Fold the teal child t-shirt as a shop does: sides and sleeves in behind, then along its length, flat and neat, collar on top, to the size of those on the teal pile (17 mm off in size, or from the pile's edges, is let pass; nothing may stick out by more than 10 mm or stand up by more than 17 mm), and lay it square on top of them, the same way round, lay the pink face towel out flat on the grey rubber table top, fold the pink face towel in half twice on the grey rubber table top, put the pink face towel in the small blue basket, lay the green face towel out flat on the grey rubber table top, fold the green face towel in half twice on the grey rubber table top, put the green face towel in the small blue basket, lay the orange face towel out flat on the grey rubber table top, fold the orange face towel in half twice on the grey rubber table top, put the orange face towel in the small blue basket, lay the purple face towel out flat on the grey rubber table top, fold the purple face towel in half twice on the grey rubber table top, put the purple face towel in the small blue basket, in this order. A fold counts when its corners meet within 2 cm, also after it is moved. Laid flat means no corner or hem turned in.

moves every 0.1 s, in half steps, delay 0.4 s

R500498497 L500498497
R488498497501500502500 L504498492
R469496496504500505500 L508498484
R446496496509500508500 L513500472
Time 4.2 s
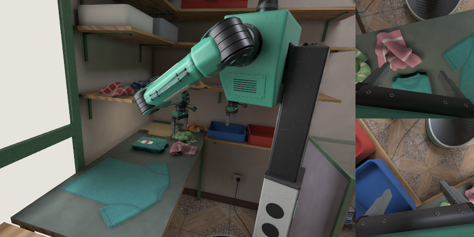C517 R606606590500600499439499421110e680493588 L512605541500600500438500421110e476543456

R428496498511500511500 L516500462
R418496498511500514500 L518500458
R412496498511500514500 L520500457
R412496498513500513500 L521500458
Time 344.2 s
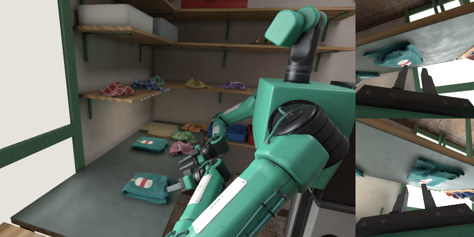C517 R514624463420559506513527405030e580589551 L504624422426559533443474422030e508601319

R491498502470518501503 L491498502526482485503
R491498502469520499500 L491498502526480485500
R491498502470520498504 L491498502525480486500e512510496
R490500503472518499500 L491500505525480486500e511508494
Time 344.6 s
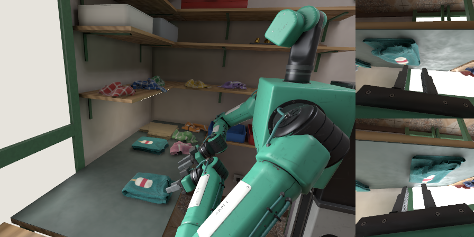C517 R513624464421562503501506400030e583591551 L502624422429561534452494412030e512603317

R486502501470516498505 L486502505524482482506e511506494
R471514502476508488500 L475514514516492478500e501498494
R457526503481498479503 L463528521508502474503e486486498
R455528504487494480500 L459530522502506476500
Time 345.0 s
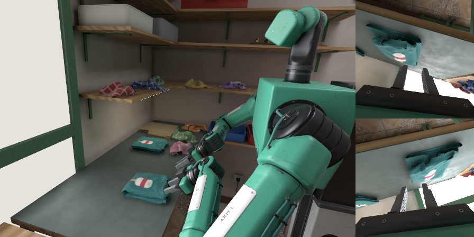C517 R511624464423563501486484402034e586593551 L500624423431563536466516407033e516606315

R464522503492494486500 L466524519499506483500
R483512501497498492500 L486512511501504492500
Re488492501
L503498498500500500500
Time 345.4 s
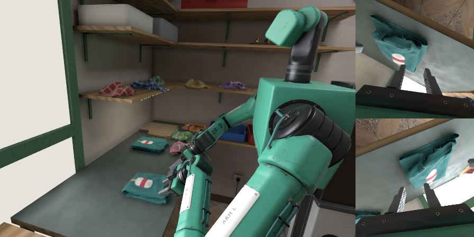C517 R503628465430571492477467408042e586592551 L493628427441571540477533408042e516605314

R502498499500498500500
hold
R500498500500500500500
R502498499
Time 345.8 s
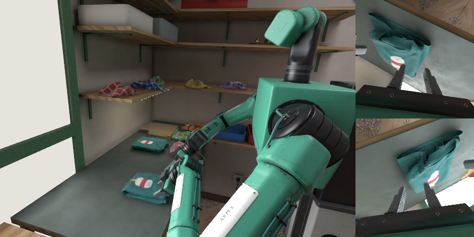C517 R499631466434574489477466409042e583590552 L490631429447574541477534409042e514604315

hold
hold
R503500498 L502498499
hold
R502500499
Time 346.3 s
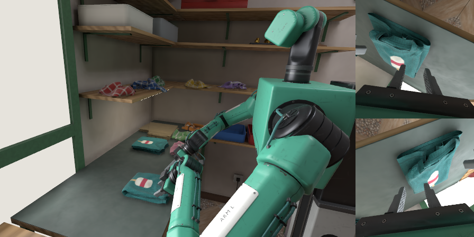C517 R499631466434574489477466409042e583589552 L490631429447574541477534409042e514604315

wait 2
R502506499 L503506500
R500516497 L501516502
R499524498 L501524502
R499530498 L500530503500502500500
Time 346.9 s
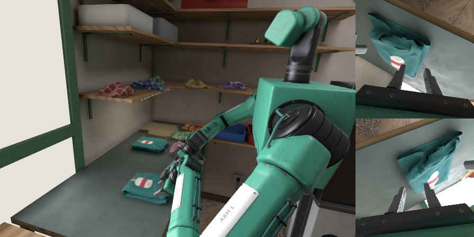C517 R499631465434574489477466409042e583589552 L490631429447574541477534409042e514604315

R499534498 L498532501
R499534498 L498530501
R499526498 L500524500e503502500
R500516500 L503516500
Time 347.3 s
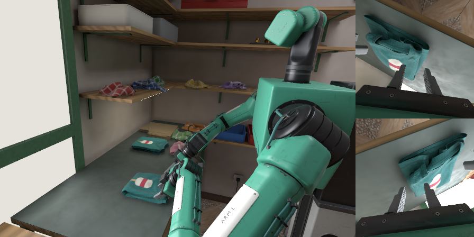C517 R499635465434574489477466409042e583591551 L490635429447574541477534409042e515605315

R500506500 L502508499
hold
hold
hold
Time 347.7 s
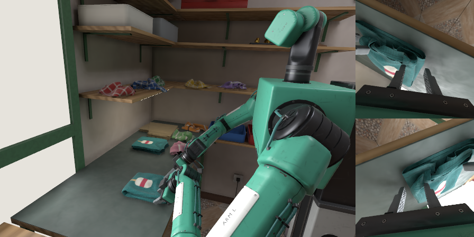C517 R498642465434574489477466409042e585594549 L489641430447574541477534409042e517606315

R502498499
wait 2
R502500499 L500498500
R499502498 L500500500
L500500500
R499500498 L500502500
R499500498
R500502500 L501500502
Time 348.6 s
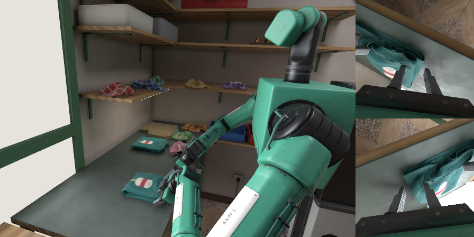C517 R498643465434574489477466409042e585594549 L489642430447574541477534409042e517606314

R500502500 L500500503
hold
R500500497 L500500500
hold
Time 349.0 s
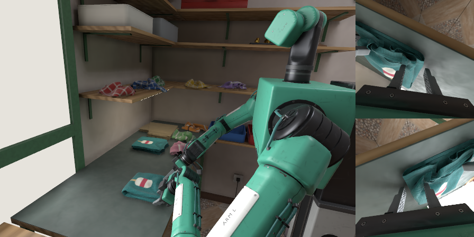C517 R497643465434574489477466409042e585595549 L489642430447574541477534409042e517607315

hold
R500500497500500500495 L502500499500500500495
R499500496 L503500500
R499500493498498501495 L502500503500498500495
R499500493498498501495 L502502503
R501500494500500500495 L504502505500500500495
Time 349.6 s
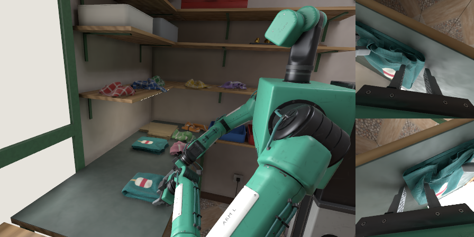C517 R497644465434574489477466409042e584595549 L489643430447574541477534409042e517607315

R501500494 L504502505
R501500494500500500495 L502500506500500500495
R501500494 L502500506
R501500494500500500495 L502500506500500500495
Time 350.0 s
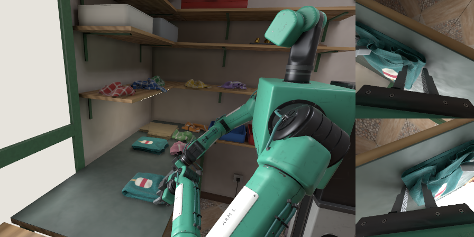C517 R497644464434574488478466409032e584595548 L489643431447574541478534409032e517607316

R501500494 L504500505
R499500493500500500495 L502502503500500500495
R499500493 L504502505
R499500493500500500495 L504502505500500500496
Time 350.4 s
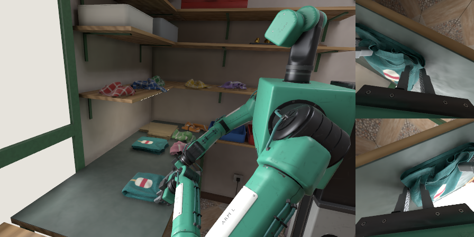C517 R497644463434574489478466409024e583596547 L489644432447574541478534409022e517608317

hold
R501502494500500500497 L501504502500500500497
hold
R500502497500500500497 L503504500
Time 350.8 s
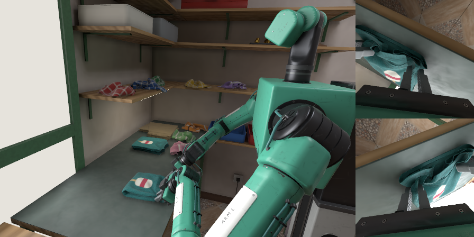C517 R496644462434574489477466409015e583597546 L489644433447574541478534409013e517609318

hold
L502504499499500498497
hold
hold
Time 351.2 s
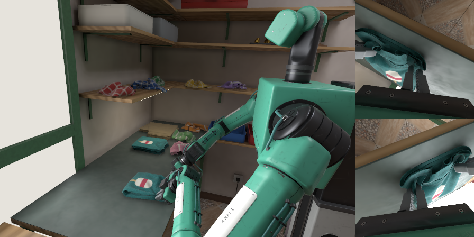C517 R496644461433574489477466409008e582597546 L489644434446574541477534409008e517609319

hold
hold
R500490500 L499492498
R497476500 L497476500
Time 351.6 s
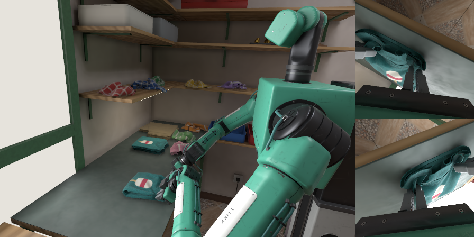C517 R496644461433574489477466409006e582597546 L490644434446574541477534409006e517609319

R493460501 L493460501500500500500
R490448503e480474510 L491450502500500500505e476480506
R485444504 L486446501e473476508
R482446504 L481446505e475480510
R478448504 L476448506e475480510
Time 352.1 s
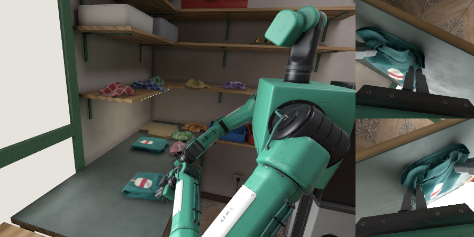C517 R496642461434574489477466409006e582597546 L489641434447574541478534409006e516609319

R475450507 L474450505e475478510
R473450508 L472450504e476478511
R473452508 L474452505e476480511
R472452509 L471454508e474478512
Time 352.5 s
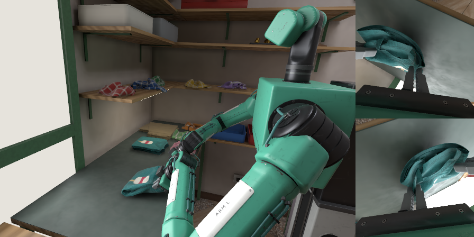C517 R492631462434574489477466409006e577591548 L486630435447574541478534409006e511604321

R469454509 L468454507
R469454509 L468454507
R471452508 L471454508
R475450507 L474452505
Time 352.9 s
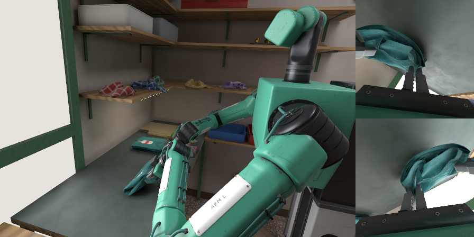C517 R487621464434574489477466409006e572586549 L480620436447574541478534409006e506600323

R478450507 L476450506
R481448505498500501500e481474502 L481448505
R482450504e480470503 L482448504
R487458503e483476501 L488458504
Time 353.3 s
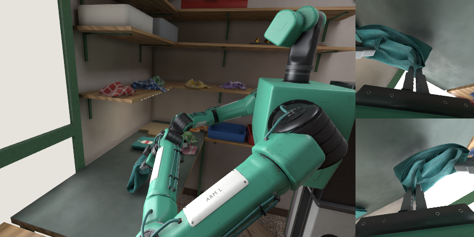C517 R479611466434574489477466409006e567581549 L473610438447574541477534409006e501595327

R494470502e489486499 L492470503
R500484500500500500500e494492499 L498484501
R502494499e498500497 L502494499
hold
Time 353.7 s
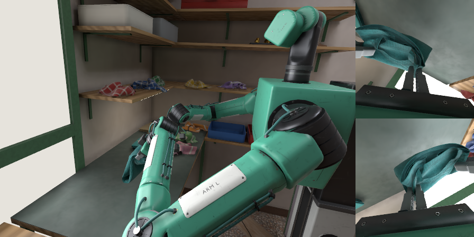C517 R474599468434574488478466409006e563576549 L467598439447574541477534409006e497590330

hold
hold
hold
hold
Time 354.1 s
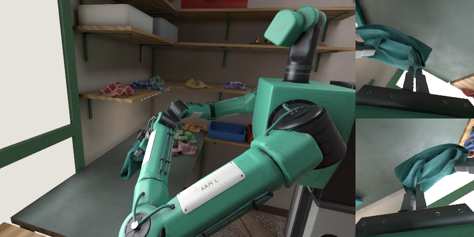C517 R473596468434574488478466409006e562574549 L467596440447574541477534409006e495588331

hold
hold
hold
B501499498
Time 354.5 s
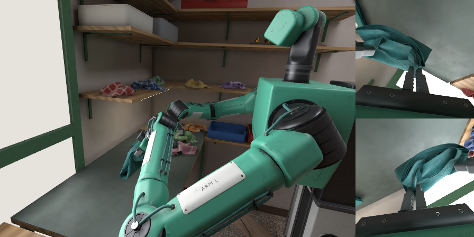C517 R473596468434574488478466409006e562574549 L467596440447574541477534409006e495588331

B504495488
B509488473
B514482458
B518476446
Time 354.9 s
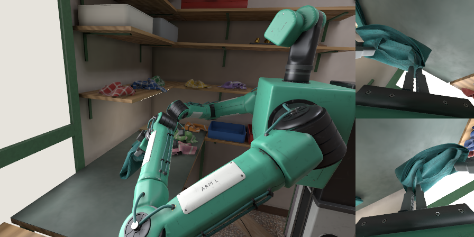C517 R473596468434574488478466409006e562574549 L467596440447574541477534409006e495588331

B521472437
B523469432
B522469430
B521471433
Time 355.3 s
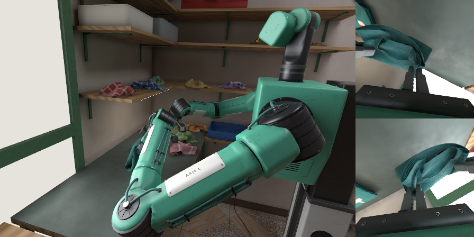C517 R477596487433574495469466411006e571574558 L468596460451574546469534411006e488588345

B519474440
B516479451
B512485464
B507491480
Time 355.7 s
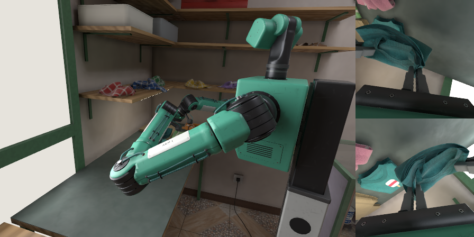C517 R492597530433574509451466420006e597574579 L477596505461574555451534419006e473588387

hold
hold
hold
hold
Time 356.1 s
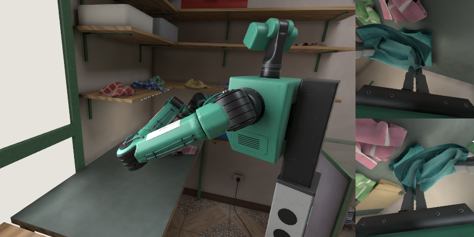C517 R506596556435574517441465427006e620574591 L488596533469574559441533427006e468588420

hold
hold
hold
hold
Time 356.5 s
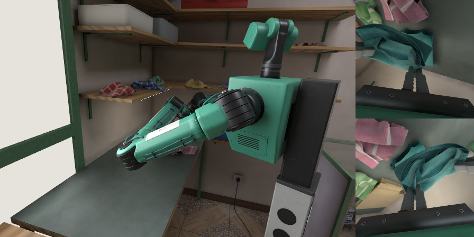C517 R506596555435574518441466427006e621574592 L488596533469574560441534427006e468588422

hold
R496498505500496500500 L501498502501494502500
R491498512501490502500 L502498506501488502500
R486496518502482503500 L503498510501484502500
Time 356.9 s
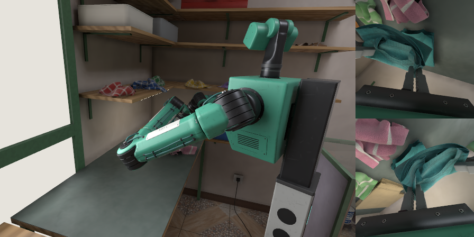C517 R506596556435574518441466427006e621574592 L488596533469574559441534427006e468588423

R482496519502478503500 L501498512501480502500
R482496522500478503500 L501498512501476504500
R482498522500478503500 L501498512501476504500
R482496522502478503500 L501496512502478503500
